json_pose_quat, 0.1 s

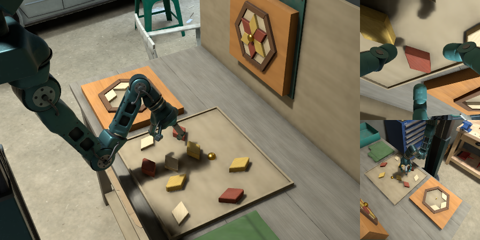R 476 54 105, 26 25 -93, -40 91 13, 61, tips 0 -39 152, 34 19 152, -33 19 152. Base. Camera 43 -1060 1098, 31 72 -62, 90 -43 -6
{"arm": {"position": [0.476, 0.054, 0.105], "rotation": [0.157, -0.191, 0.964, 0.101], "gripper": 0.061, "thumb": [0.000, -0.039, 0.152], "index": [0.034, 0.019, 0.152], "middle": [-0.033, 0.019, 0.152]}, "base": [0.000, 0.000, 0.000]}

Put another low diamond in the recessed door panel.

{"arm": {"position": [0.452, 0.006, 0.084], "rotation": [0.042, -0.263, 0.964, 0.025], "thumb": [0.000, -0.038, 0.152], "index": [0.033, 0.019, 0.152]}}
